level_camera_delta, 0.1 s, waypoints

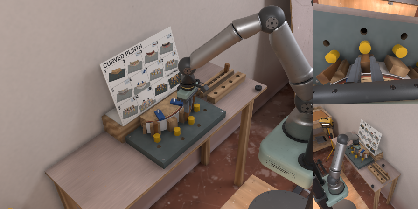R 69 991 1194, 0 100 0, -54 0 -84, 17. Base. Camera 1958, -5 63 78, 100 7 0

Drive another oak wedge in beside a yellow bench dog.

R500500500501501499483 B500501500
